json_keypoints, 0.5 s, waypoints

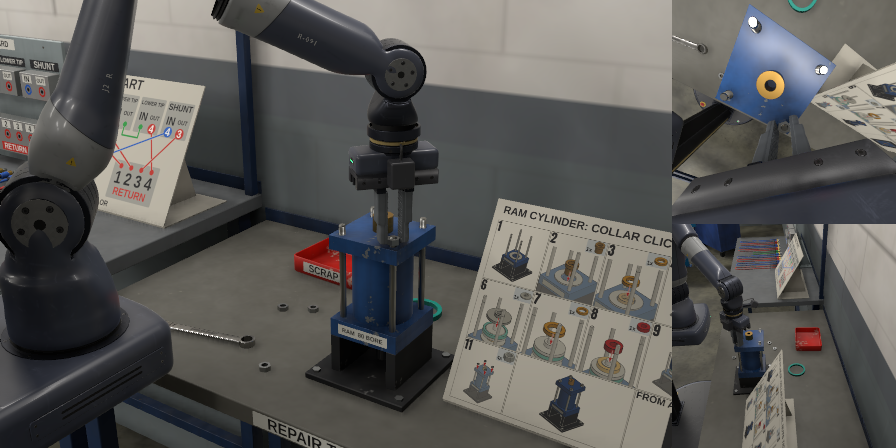R 366 -323 248, 0 0 -100, 73 -68 0, 19. Base. Camera -528 -850 665, 77 53 -36, 57 -82 -2
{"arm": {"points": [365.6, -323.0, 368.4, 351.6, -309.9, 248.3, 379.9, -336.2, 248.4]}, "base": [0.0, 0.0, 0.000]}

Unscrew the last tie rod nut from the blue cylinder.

{"arm": {"points": [365.5, -322.9, 369.2, 350.1, -327.9, 249.2, 381.0, -317.6, 249.3]}, "base": [0.0, 0.1, 0.000]}
